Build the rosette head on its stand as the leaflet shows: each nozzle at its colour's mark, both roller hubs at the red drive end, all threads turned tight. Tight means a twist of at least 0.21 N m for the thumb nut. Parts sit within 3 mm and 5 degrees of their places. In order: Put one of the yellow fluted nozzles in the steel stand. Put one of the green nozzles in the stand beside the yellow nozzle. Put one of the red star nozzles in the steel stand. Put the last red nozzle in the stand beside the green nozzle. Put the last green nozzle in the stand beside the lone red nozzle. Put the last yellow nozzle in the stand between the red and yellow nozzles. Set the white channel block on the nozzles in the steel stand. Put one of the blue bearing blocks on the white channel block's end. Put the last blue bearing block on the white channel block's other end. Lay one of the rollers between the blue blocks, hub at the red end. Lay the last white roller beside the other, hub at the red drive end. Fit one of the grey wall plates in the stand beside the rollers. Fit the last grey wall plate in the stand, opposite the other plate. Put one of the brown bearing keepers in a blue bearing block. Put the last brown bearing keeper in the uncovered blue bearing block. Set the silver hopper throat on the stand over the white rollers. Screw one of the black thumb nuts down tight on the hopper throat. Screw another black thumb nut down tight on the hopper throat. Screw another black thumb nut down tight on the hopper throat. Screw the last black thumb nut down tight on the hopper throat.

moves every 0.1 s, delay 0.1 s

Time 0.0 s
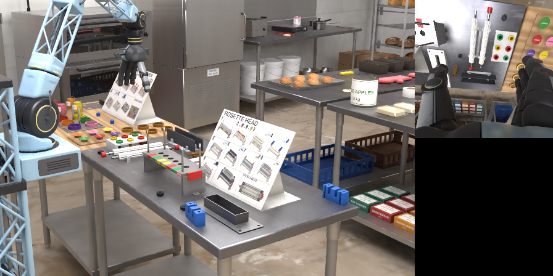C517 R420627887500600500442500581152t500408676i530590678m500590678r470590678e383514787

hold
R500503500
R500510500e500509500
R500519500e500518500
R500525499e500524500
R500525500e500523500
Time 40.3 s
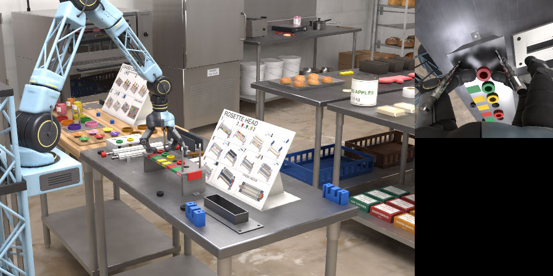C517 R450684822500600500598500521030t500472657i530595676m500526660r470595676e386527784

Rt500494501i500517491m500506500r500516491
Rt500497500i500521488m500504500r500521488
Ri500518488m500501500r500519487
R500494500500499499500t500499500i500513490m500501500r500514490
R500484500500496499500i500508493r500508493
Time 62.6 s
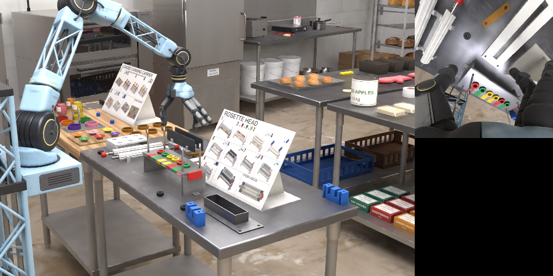C517 R471665852500600499589500454118t500428676i530625657m500570678r470624657e381539806

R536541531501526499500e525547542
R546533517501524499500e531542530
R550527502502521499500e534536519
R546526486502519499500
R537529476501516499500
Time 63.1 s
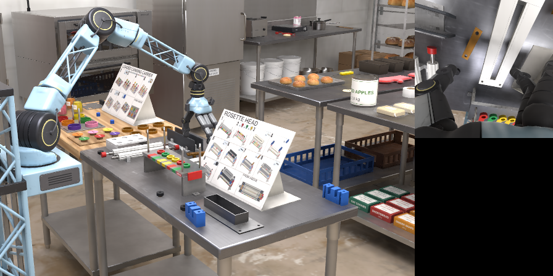C517 R491681858500600499564499423119t500427676i530624657m500570678r470624657e395559820

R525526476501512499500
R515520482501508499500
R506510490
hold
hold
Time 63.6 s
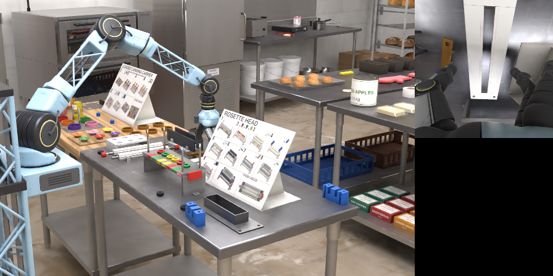C517 R498689851500600500554500416119t500427676i530624657m500570678r470624657e402564820

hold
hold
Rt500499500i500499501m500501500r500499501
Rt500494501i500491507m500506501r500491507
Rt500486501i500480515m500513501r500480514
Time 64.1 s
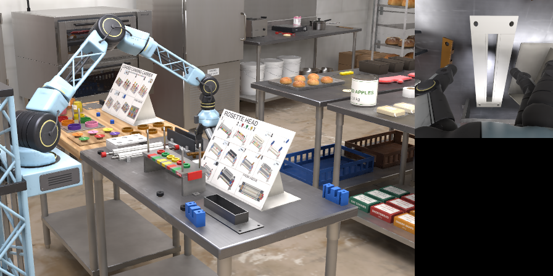C517 R499689851501600500554500416122t500426676i530623659m500572678r470623659e401563820

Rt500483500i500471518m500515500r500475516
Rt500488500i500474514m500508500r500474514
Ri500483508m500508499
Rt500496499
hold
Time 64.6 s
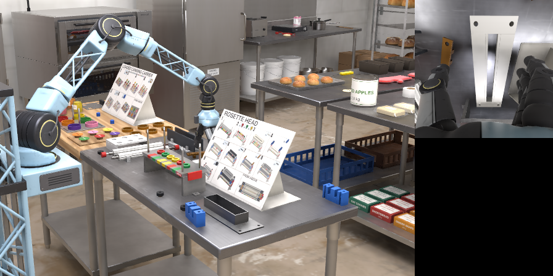C517 R499689851501600500554500416152t500410677i530592677m500589678r470592677e401563820

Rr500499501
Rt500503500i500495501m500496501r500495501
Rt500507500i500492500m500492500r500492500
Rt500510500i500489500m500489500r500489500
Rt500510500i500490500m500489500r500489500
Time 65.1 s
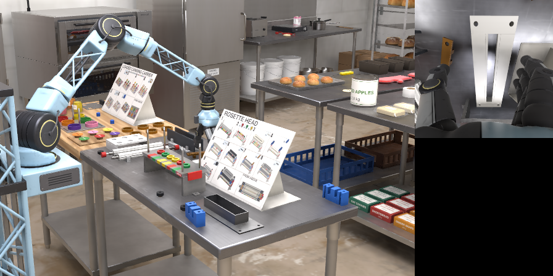C517 R499689851501600500554500416144t500415676i530583678m500582679r470583678e401563820

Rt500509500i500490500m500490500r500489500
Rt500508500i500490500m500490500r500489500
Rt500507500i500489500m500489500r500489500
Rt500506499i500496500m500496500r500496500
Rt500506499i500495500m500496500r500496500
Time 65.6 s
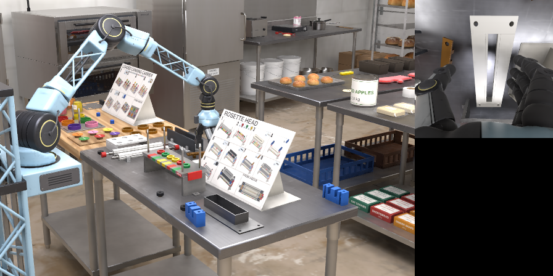C517 R499689851501600500554500416118t500426677i530568678m500568678r470567678e401563820

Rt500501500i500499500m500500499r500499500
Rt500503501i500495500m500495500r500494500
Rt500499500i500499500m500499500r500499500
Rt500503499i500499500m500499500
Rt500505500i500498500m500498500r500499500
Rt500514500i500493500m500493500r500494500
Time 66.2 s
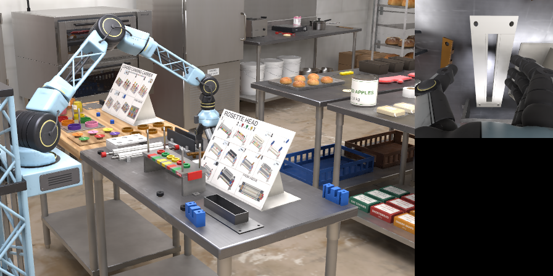C517 R499689851501600500554500416112t500430676i530566678m500565678r470565678e401563820

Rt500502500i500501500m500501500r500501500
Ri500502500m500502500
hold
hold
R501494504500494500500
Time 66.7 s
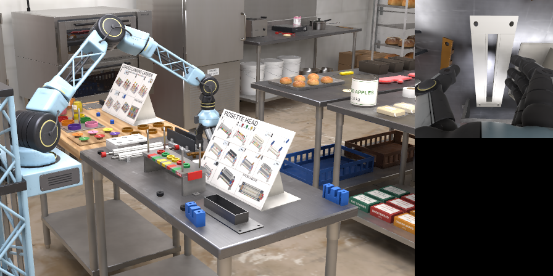C517 R499689851501600500554500416108t500434676i530565678m500565678r470565678e401563820

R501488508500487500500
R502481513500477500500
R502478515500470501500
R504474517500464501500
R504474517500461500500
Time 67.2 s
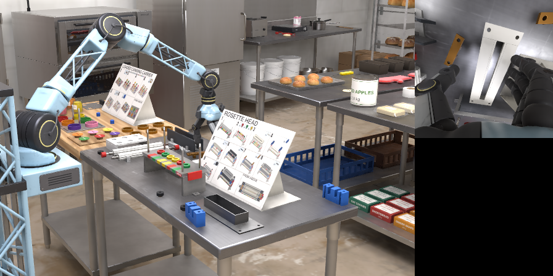C517 R499682856500600500579500439109t500433676i530565678m500565678r470565678e404560816

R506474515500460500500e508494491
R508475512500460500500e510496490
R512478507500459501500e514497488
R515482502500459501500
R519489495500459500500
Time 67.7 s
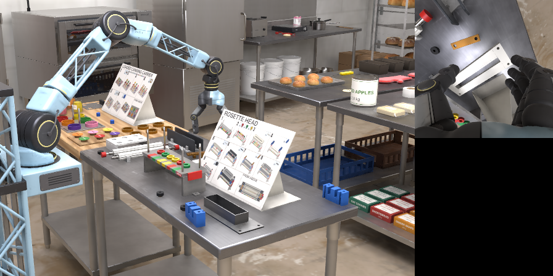C517 R504670862500600500600500506109t500433676i530565678m500565678r470565678e409558811

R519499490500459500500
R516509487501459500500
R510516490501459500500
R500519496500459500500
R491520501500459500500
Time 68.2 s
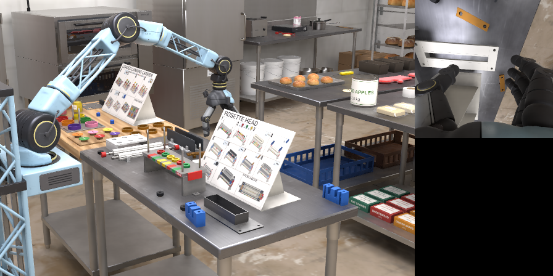C517 R511672858500600500571500571109t500433676i530565678m500565678r470565678e419559804

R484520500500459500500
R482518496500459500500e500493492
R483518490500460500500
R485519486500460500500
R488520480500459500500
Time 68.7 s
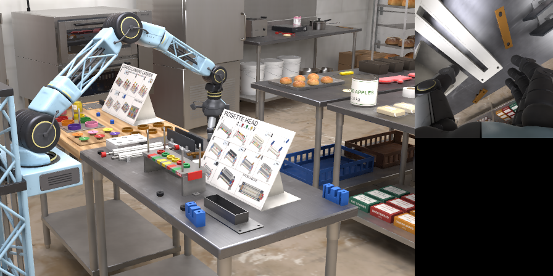C517 R503682856500600500507500600109t500433676i530565678m500565678r470565678e420555798

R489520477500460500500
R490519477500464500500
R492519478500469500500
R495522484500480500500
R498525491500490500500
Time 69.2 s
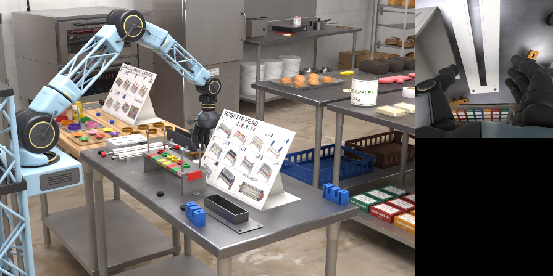C517 R498692845500600500446501584109t500433676i530565678m500565678r470565678e425553790

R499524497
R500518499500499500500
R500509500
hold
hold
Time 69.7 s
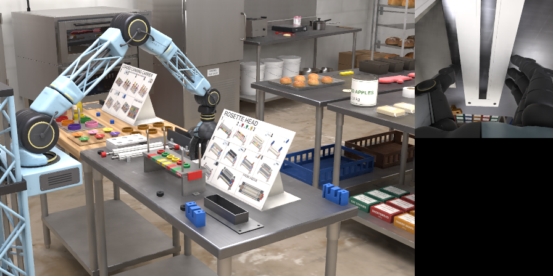C517 R498701844500600500442500581109t500433676i530565678m500565678r470565678e428556791

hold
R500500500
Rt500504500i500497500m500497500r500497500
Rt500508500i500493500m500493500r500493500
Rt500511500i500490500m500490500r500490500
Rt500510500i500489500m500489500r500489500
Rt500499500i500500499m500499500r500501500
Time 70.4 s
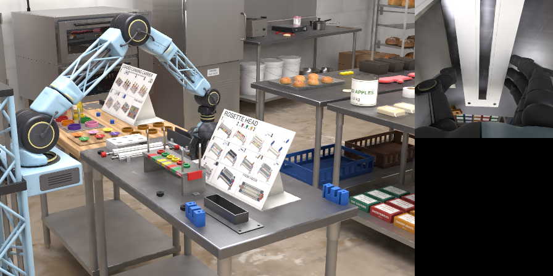C517 R498701844500600500442500582097t500439676i530559678m500559678r470559678e428556791

Rt500506500i500496500m500496500r500496500
Rt500518499i500491500m500491500r500491500
Rt500527498i500485500m500485500r500485500
R501495500
R504486502500501500500t500529497i500482499m500482499r500482499
R512476510501504500500e497498502
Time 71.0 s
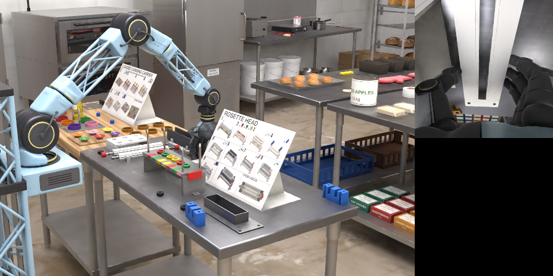C517 R498699844500600499442501582094t500440676i530557678m500557678r470557678e427556790

R524469521501507500500e501507508
R535463530500511501500i500484499r500484499
R543458534499513501500
R543451533500516500500
R539447530500517500500
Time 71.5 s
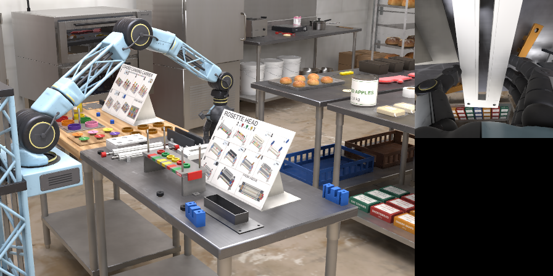C517 R513683856500600500456500590094t500440676i530557678m500557678r470557678e429561794

R533442524500518500500
R526436516500519500500
R514431505500521500500
R498430492500521500500
R483434481500521500500e474462491
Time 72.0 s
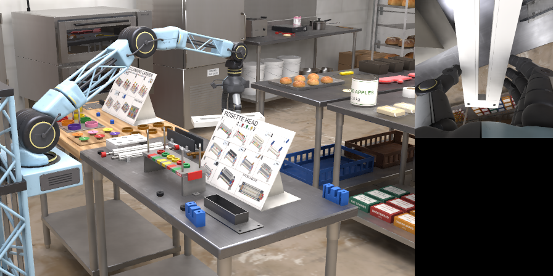C517 R526650864500600500493500600094t500440676i530557678m500557678r470557678e431566798

R472444473500520500500e464452487
R466453469500520500500e461450483
R462464466499519501500e460451478
R459469464500519501500e459454476
R455476463500519501500e457457474
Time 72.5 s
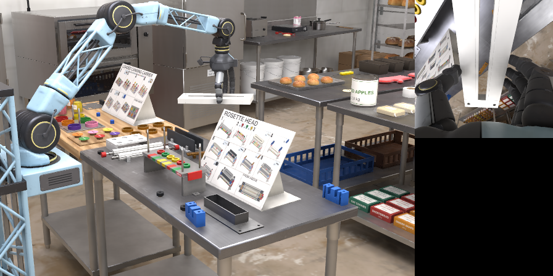C517 R509629849501600500528499596094t500440676i530557678m500557678r470557678e411541788

R451481461499519501500e455460471
R448488459499520502500e455462469
R446496456499520502500
R446508455500520502500
R450520454499520501500
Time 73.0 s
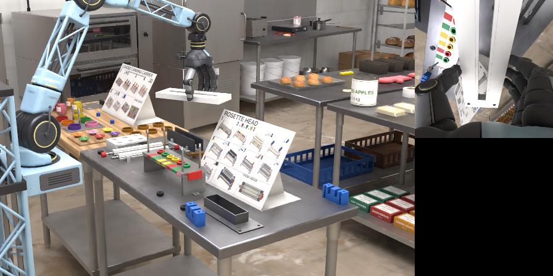C517 R483626829501600500560499580094t500440676i530557678m500557678r470557678e387522772

R459532453499519501500
R469541451500518501500
R480542449500516502500
R488537449500513502500
R493528456500510501500
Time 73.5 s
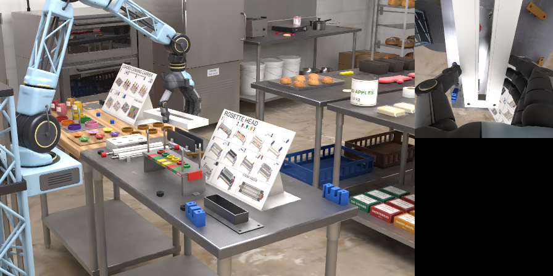C517 R469645804500600500581500559094t500440676i530557678m500557678r470557678e379516761

R496518467500507500500
R498508480
R500501492500501501500
hold
hold
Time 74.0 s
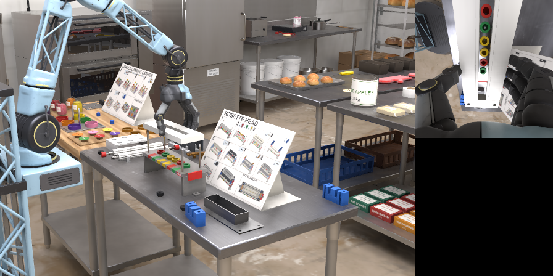C517 R468651795500600500585500553094t500440676i530557678m500557678r470557678e379516759

R499498500
hold
R500498500502500501500
R501497501503500502500
R501499500
R501502500501500502500
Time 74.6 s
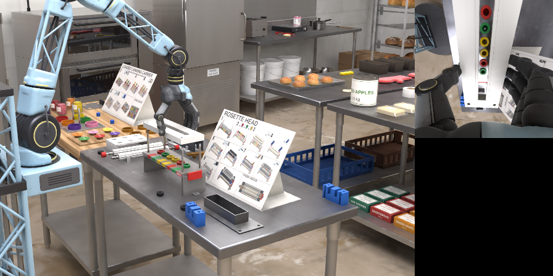C517 R468651795499600501585500553094t500440676i530557678m500557678r470557678e380516759

R500504500
R500504500
R500504499
R499504499
R500504499
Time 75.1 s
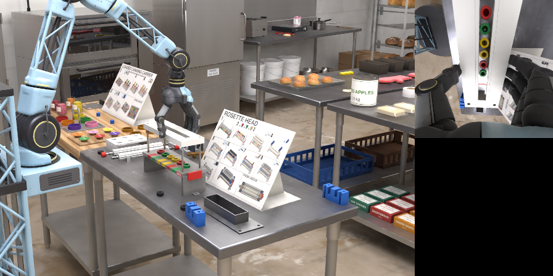C517 R468654795498600502585501553094t500440676i530557678m500557678r470557678e382517760

R500504500
R500503500
R499503500
R499503499
hold
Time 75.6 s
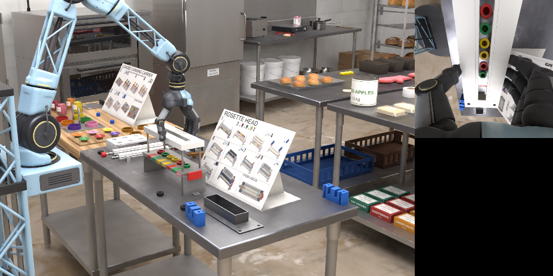C517 R468657795497600501585501553094t500440676i530557678m500557678r470557678e383518762

R500499500
hold
hold
R500505500
R500513500
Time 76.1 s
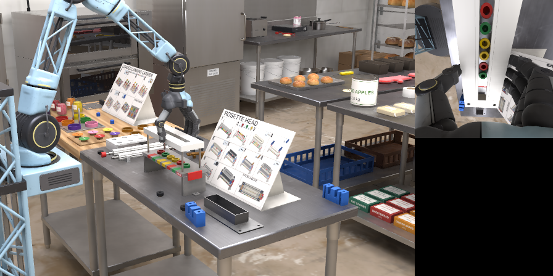C517 R468658795498600502585501553094t500440676i530557678m500557678r470557678e383518762

R500524500
R500530500
R500533500501500500500
R500531500e515511517
R500523499e511509513
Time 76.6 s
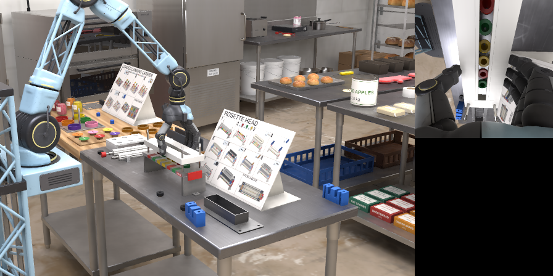C517 R468674795497600502584501554094t500440676i530557678m500557678r470557678e391523769

R499516500500500499500t500523499i500488500m500488500r500488500e507505508
R500507499t500508500i500496500m500496500r500496500
R500502500t500499500i500501500m500501500r500501500
R500500500
Rt500499500i500501500m500501500r500501500
Ri500501500m500501500r500501500
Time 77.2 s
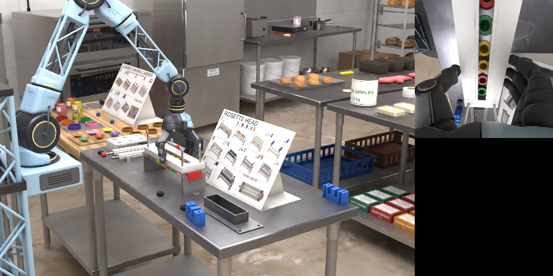C517 R468678795498600502584501554098t500437676i530559678m500559678r470559678e393524771

Rt500498500i500503500m500503500r500503500
Rt500494500i500507500m500507500r500507500
Rt500491500i500508500m500508500r500509500
Rt500493500r500507500
R500495500t500497500r500503500
R500487500
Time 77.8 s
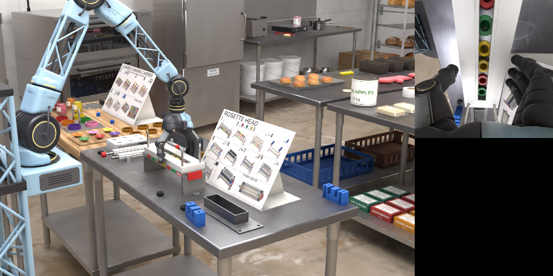C517 R468678795498600502584501554113t500430676i530567678m500567678r470567678e393524771

R498477498i500501500m500501500
R494470496
R484468490
R470469483
R458474476
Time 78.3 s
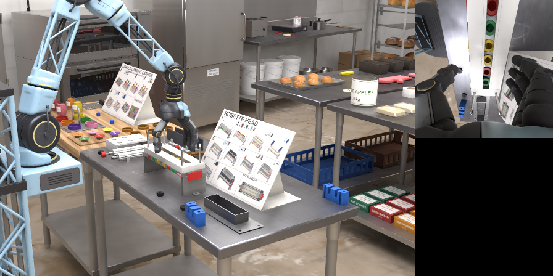C517 R462664791499600502585500553113t500430676i530567678m500567678r470567678e382517761

R451479472
R452486472
R456491474
R466497480
R477501487
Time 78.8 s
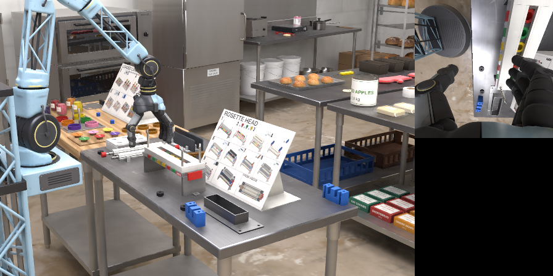C517 R439657779499600502584499554113t500430676i530567678m500567678r470567678e363510740

R488503493
R495502497
hold
hold
hold
